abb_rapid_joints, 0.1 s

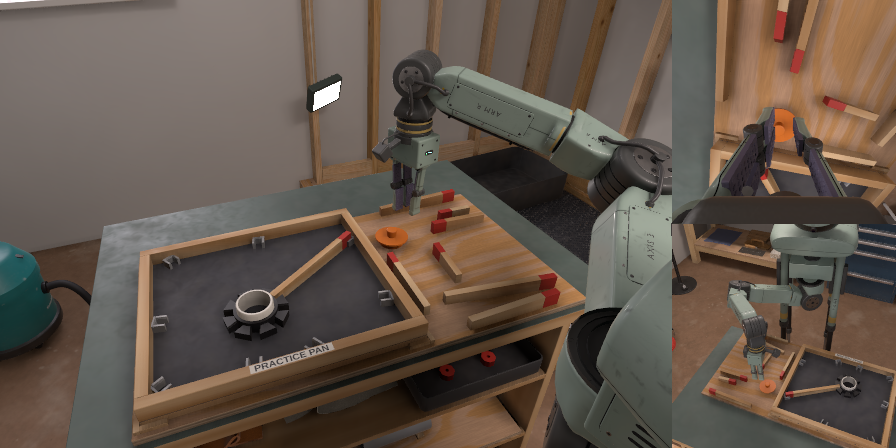R joints 66 107 -73 90 -72 106 -60, 709 -155 100, 0 1 -100, -100 0 0, 22. Torso joints 578. Base. Camera 157 365 545, 71 -45 -55, -55 -83 -3
MoveAbsJ [65.9,107.2,-72.6,90.4,-71.5,106.4,-59.9], vmax, fine, tool0;
g_MoveTo 22.1;
Set_torso [578.0];
Set_base [0.0,0.0,0.0];

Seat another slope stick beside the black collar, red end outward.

MoveAbsJ [69.3,106.4,-73.6,85.9,-73.7,106.8,-63.9], vmax, fine, tool0;
Set_base [-0.2,-0.1,0.0];
